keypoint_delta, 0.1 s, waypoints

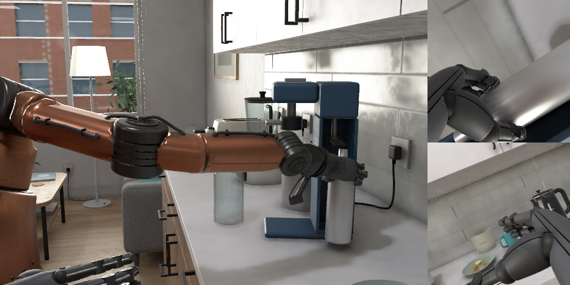R -134 220 460, 52 9 85, 82 -32 -47, 81, tips 13 -10 103, 18 89 104, 3 90 105, -11 90 102. L 296 255 985, 24 42 88, -97 2 26, 53, tips 12 -7 105, 19 -72 106, 5 -73 105, -10 -71 102. Camera 417, 0 17 99, 100 1 0

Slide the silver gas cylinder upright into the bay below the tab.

R499500500500499500500499500 L501493511514503495485503503t499458487i498523496m499514497r499507499
